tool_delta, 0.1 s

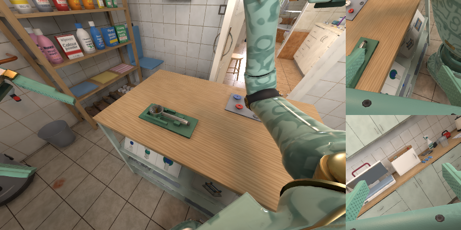R 320 -45 197, 68 -9 -72, -66 34 -67, 110. L -205 152 113, 80 60 6, -23 40 -89, 110. Base. Camera 432, 0 71 70, 100 0 0

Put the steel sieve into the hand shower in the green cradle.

R520571451464551553500 L500500500 B500500500
